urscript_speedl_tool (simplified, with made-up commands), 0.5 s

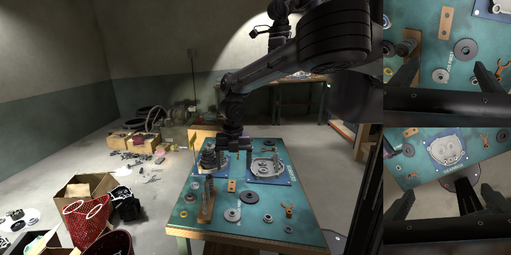R 299 91 703, 0 100 0, 53 0 85, 109. L 112 378 580, 0 100 0, 99 0 -16, 90. Base. Camera 508, -4 35 94, 99 10 0

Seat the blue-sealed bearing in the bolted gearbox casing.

right: speedl(in_tool([0.121, 0.065, 0.116, 0.01, 0.00, 1.39]), a=5)
right: rq_move(168)
left: speedl(in_tool([0.054, -0.191, 0.029, 0.00, -0.01, 0.02]), a=5)
left: rq_move(155)
set_base([0.000, 0.000, 0.000])
